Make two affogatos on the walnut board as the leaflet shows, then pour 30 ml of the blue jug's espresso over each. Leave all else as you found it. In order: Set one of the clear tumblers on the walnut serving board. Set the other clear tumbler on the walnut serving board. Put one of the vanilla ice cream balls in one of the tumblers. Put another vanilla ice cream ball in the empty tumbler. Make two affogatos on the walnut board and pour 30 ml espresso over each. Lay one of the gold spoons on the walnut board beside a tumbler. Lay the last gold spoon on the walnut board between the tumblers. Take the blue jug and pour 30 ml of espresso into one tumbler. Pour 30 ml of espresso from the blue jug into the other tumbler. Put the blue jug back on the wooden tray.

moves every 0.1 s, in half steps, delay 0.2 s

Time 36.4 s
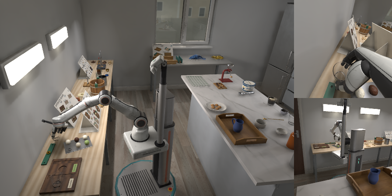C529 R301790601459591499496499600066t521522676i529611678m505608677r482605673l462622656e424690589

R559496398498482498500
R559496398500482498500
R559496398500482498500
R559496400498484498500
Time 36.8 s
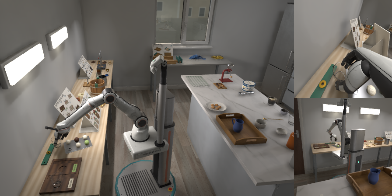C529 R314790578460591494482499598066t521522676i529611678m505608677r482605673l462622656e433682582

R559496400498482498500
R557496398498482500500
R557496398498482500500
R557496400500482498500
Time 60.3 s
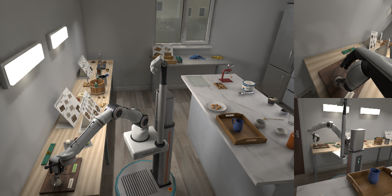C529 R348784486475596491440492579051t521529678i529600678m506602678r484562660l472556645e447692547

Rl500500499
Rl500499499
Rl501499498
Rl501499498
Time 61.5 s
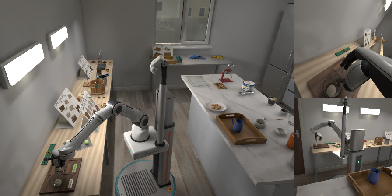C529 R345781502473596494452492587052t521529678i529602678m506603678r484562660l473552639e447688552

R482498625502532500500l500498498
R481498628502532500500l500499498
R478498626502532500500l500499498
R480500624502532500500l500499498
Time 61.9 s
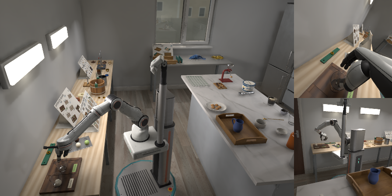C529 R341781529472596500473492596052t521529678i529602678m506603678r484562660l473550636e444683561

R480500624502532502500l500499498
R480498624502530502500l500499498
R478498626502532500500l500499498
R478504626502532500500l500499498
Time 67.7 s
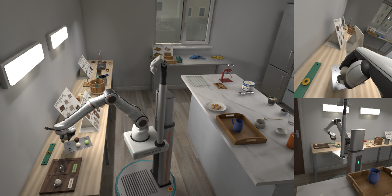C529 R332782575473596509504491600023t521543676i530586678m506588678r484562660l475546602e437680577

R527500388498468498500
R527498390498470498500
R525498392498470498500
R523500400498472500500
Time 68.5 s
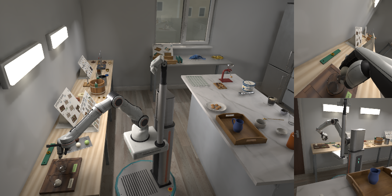C529 R342780527473596498461491591023t521543676i530586678m506588678r484562660l475546602e447680564

R502512498
R500502502
hold
hold
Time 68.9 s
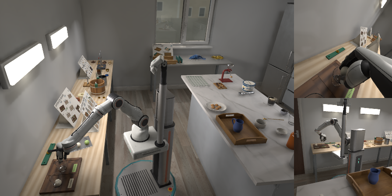C529 R344784521473596495455492589023t521543676i530586678m506588678r484562660l475546602e447681561

hold
hold
R500498504
R500498506
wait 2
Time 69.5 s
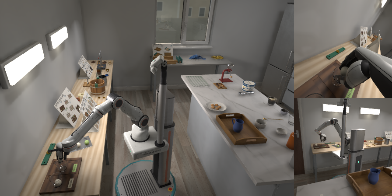C529 R343784521473596495455492589023t521543676i530586678m506588678r484562660l475546602e447681562

hold
Rt500489500i500504500m500504499
hold
Rt500490500i500504500m500504499
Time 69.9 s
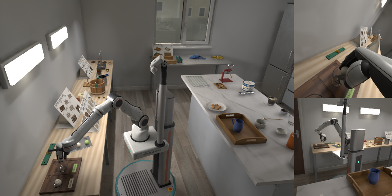C529 R343784522473596495455492589023t521542676i530586678m506588678r484562660l475546602e447681562

Ri500504500m500505500
Rt500497501
Rt500499500i500504499m500505500
Ri500504500m500506501
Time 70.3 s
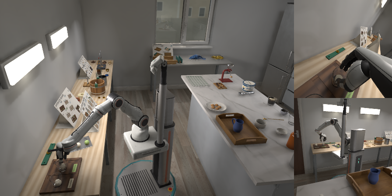C529 R343784522473596495455492589041t521531677i530592678m506595677r484562660l475546602e447681562

Rt500501500i500504500m500506501
Ri500505500
Ri500505500
Ri500505500
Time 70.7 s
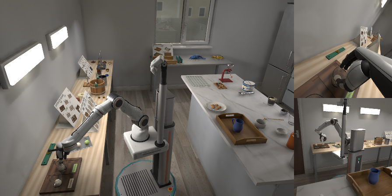C529 R343784522473596495455492589048t521530677i530597678m506602678r484562660l475546602e447681562

hold
hold
hold
R505486522500508500500
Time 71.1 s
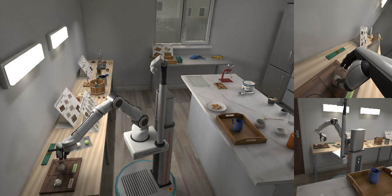C529 R343784522473596495455492589051t521530677i530602678m506602678r484562660l475546602e447681562

R509476547500516500500
R516480581500526500500
R521492607500534500500
R524500619502536502500
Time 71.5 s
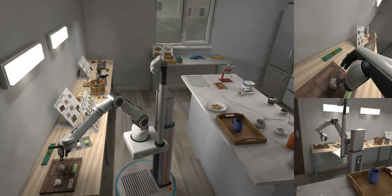C529 R345781528473596497462492592051t521530677i530602678m506602678r484562660l475546602e448679564

R522498621502538502500
R522498621502538500500
R524502621502538500500
R524514619502538500500
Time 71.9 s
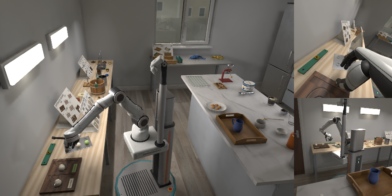C529 R349781553472596504488492599051t521530677i530602678m506602678r484562660l475546602e449674572

R521528609502536500500
R516542593502532500500
R515548573502528500500
R509544547502520500500
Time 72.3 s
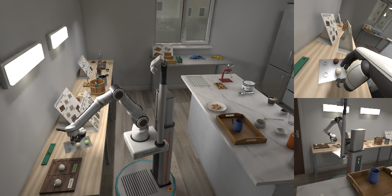C529 R354786578474596511515492599051t521530677i530603678m506602678r484562660l475546602e448672579

R508534530502514500500
R505518514
hold
hold
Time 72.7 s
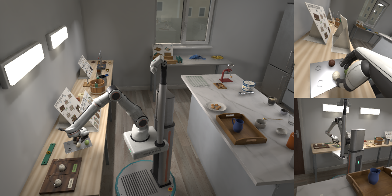C529 R356794587475596515528492596051t521530677i530603678m506602678r484562660l475546602e443675580

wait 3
R502498500
hold
R502498500
hold
hold
R496520504
R491540509
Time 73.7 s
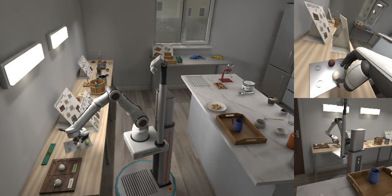C529 R356795587476596516528491596051t521530677i530603678m506602678r484562660l475546602e442676580

R489548513
R489542511
R493536509
R494530506
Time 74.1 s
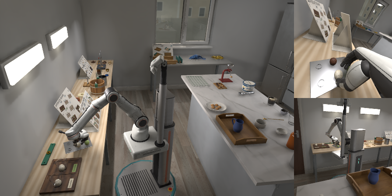C529 R354802589476596516528491596051t521530677i530603678m506602678r484562660l475546602e438679579

R496518504
hold
hold
hold
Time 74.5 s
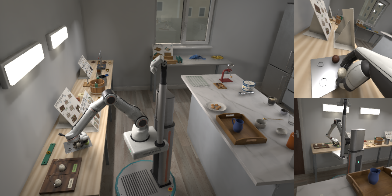C529 R352809590476596516528491596051t521530677i530603678m506602678r484562660l475546602e434683578

Rt500511500i501496501m500495501
Rm499496501
Rt500510500m500496501
Ri500496500m500495500
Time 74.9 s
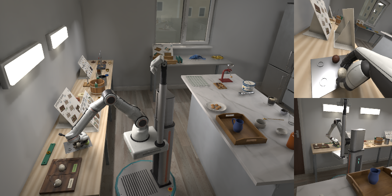C529 R352809590476596516528491596043t521536677i530601679m506600679r484562660l475546602e434683578

Rm500495500
Rt500503499i500496500m500494499
Rt499502499i500496500m500494499
Rt500502499i500496500m500494499
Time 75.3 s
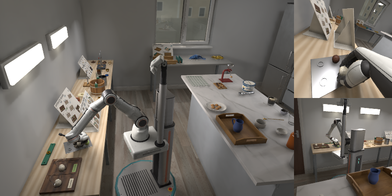C529 R352809590476596516528491596032t521542677i530596679m505594679r484562660l475546602e434682578

Rt500500499i500495500
Rt500499500i499495499
Ri499495499
hold
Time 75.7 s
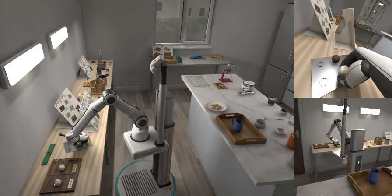C529 R352809590476596516528491596024t521544676i530590679m505588678r484562660l475546602e434683578

Ri500498500
hold
R502494500
R502468498500496500500
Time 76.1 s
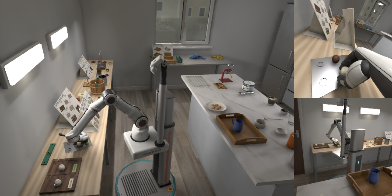C529 R352809590476596516528491596023t521543676i530586678m505588678r484562660l475546602e434683578

R501440490500492500500
R500422468500486500500
R498416442500480500500
R497418424500476500500
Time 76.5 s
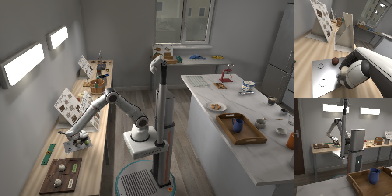C529 R353800588475596515524491597023t521543676i530586678m505588678r484562660l475546602e438679579

R496430416500474498500
R496446408500472498500
R497460400500472500500
R497478394500472500500
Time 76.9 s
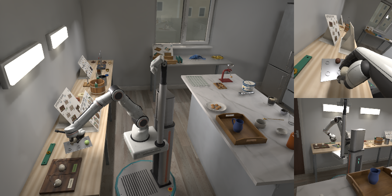C529 R352784571474596510505491599023t521543676i530586678m505588678r484562660l475546602e447674577

R497492392498472500500
R495498390498472500500
R497498390498472500500
R497500390498472500500
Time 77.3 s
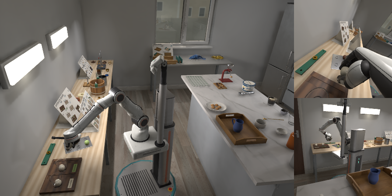C529 R350780547473596505484491598023t521543676i530586678m505588678r484562660l475546602e450675571

R495500392498472500500
R495500390498470500500
R495500390496472500500
R495500392496472500500
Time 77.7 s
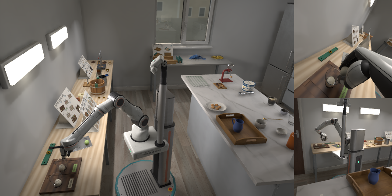C529 R349780523473596500465490593023t521543676i530586678m505588678r484562660l475546602e449679562

R495500400498474500500
R494504414498476500500
R495510428496480500500
R497518458496486500500
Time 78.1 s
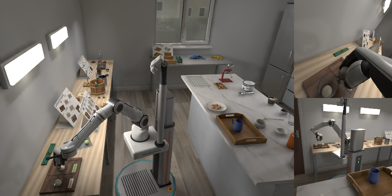C529 R348780499474596495447490584023t521543676i530586678m505588678r484562660l475546602e449686553

R499524478496490500500
R500518494
hold
hold
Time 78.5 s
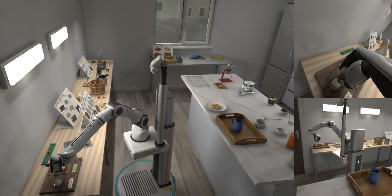C529 R347784490475596491439492579023t521543676i530586678m505588678r484562660l475546602e448690549

R500496504500500500500
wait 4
R500498504
hold
R500496504
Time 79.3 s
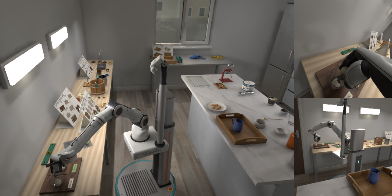C529 R347785490475596491439492579023t521543676i530586678m505588678r484562660l475546602e448690549

hold
hold
hold
Rt501489500i500504500m501504499
hold
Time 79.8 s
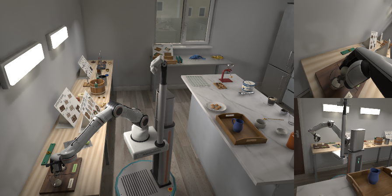C529 R347784491475596491439492579023t521543676i530586678m505588678r484562660l475546602e448690549

Rt500491500m500504499
Ri500504500m500504500
Rt499497501m500504500
Rt500499500i500504500m500505500
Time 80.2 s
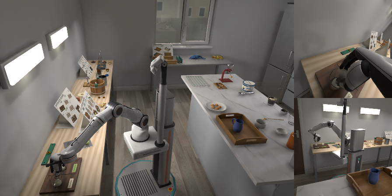C529 R347784491475596491439492579038t522532676i530590678m506592677r484562660l475546602e448690549

Ri500504500m500505500
Ri500504500m500506501
Ri500504500
Ri500505500
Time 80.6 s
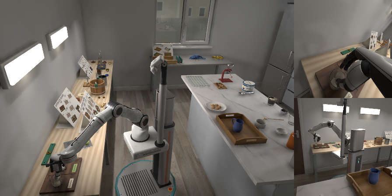C529 R347784491475596491439492579045t521530677i530595678m506598677r484562660l475546602e448690549

Ri500505500
hold
R502494506
R505476522500504500500
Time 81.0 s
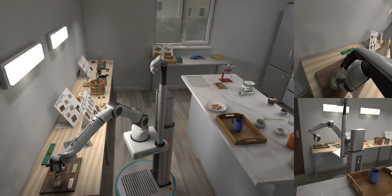C529 R347784491475596491439492579049t521531676i530601678m506602678r484562660l475546602e448690549

R511460543500510500500
R519464579500514500500
R527480608500518500500
R530490624500520500500
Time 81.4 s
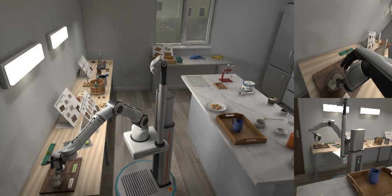C529 R348780495474596492442492581050t521531676i530602678m506602678r484562660l475546602e449686552

R531496626500522500500
R531500628500522500500
R531500626502522500500
R531498626502522500500
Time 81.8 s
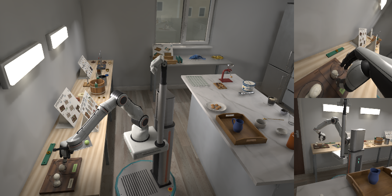C529 R354777520473596494454492588050t521531676i530602678m506602678r484562660l475546602e455675565

R531498626502522500500
R531498626502522500500
R531500626502522500500
R531502626504522500500
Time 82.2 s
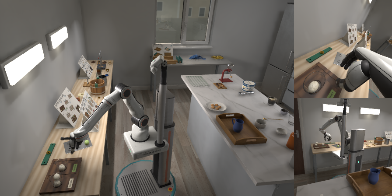C529 R361778547472596498468493594050t521531676i530602678m506602678r484562660l475546602e461667577

R530506624504522500500
R528526618502522500500
R528546610502522500500
R522556593502520500500
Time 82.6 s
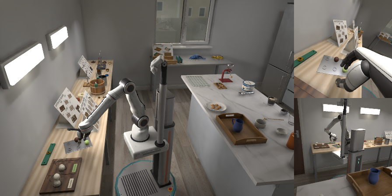C529 R368778573471596502482492598050t521531676i530602678m506602678r484562660l475546602e468662588

R517556571502516500500
R513550549502512500500
R510538529502508500500
R505520514
